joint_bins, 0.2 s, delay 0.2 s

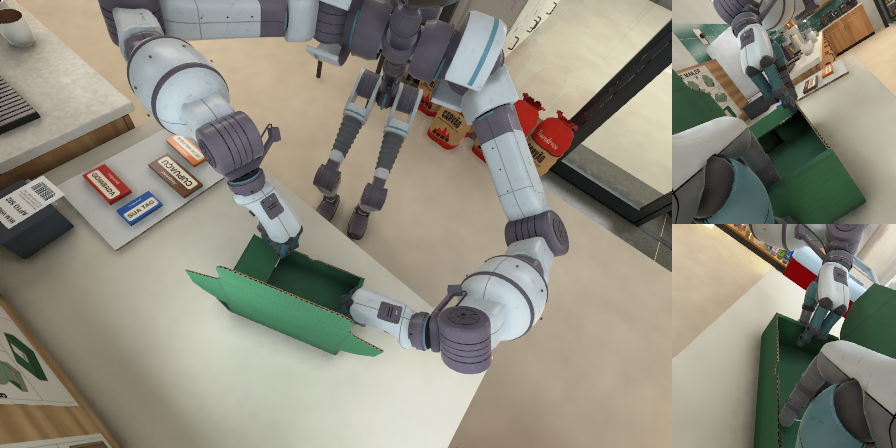R joints 133 48 -90 108 97 -62 -7, 716 -87 89, -1 -11 -99, 40 91 -10, 12, tips 17 36 152, 23 82 155, 9 55 93. L joints 98 41 -50 86 111 -75 -56, 796 121 44, 1 -31 -95, 1 95 -31, 1, tips 21 -40 153, 25 -67 153, 9 -56 78. Torso joints 270. Base. Camera 1017 52 740, -52 -4 -85, -33 93 16

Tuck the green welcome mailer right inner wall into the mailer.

128 128 128 128 128 128 128 5 129 128 128 129 126 127 128 128 128 128 128 128 128 128 128 128 0 128 128 128 128 128 128 128 128 128 128 128 128 128
